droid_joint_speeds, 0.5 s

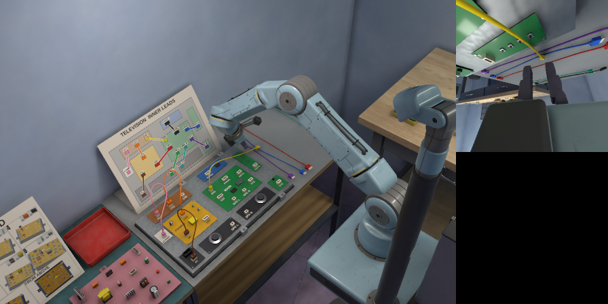R joints 3 55 16 78 -60 76 -65, 651 -13 74, -11 -39 -91, 96 -28 0, 20. Torso joints 573. Base. Camera -267 877 1343, 53 -46 -71, -71 -70 -7

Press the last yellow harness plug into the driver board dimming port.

[-0.01, 0.02, -0.03, -0.02, -0.05, 0.01, -0.08, 0.72, 0.000, 0.000, 0.000, 0.000]
